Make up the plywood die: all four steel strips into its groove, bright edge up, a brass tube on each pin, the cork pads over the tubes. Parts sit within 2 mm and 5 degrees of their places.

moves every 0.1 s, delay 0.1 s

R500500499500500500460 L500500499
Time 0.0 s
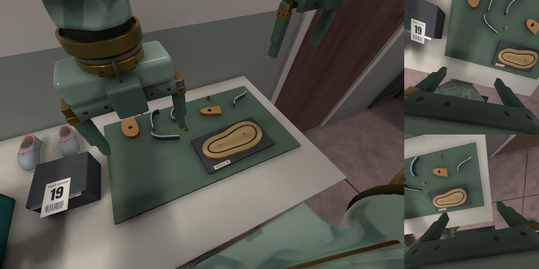C551 R551550347500600499591500542110e606508303 L476558292500600499590500543110e410499262

R493504501500502500460 L497500495
R481512503500506500460e490504513 L492499489
R469519505500510500460e483508521 L486499484
R460526507500513500460e476507525 L482500479
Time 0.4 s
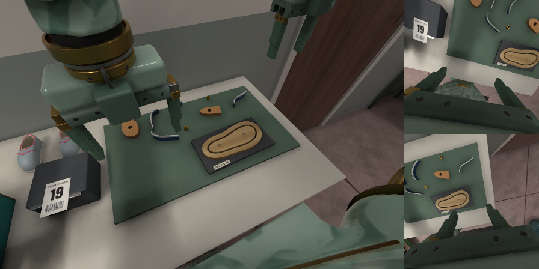C551 R543555348501600499594500535036e602509309 L472558288500600499590500543110e406498259

R455529508501515500486e470503525 L483500479
R454530508501516501500e466499523 L487499483
R454530508500515501500 L492500489
R455529508501515501500
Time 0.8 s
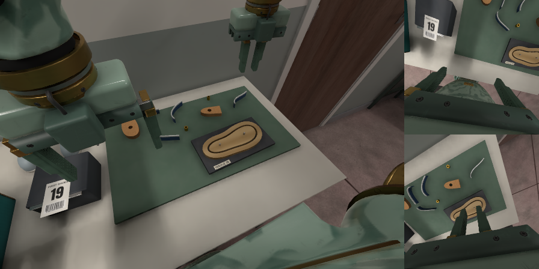C551 R524568352501600499599499512022e587509319 L467559281500600499590500543110e400498254

R454530508501515501500
R454529508501516501500
R454529508501516501500
R454529508501515501500
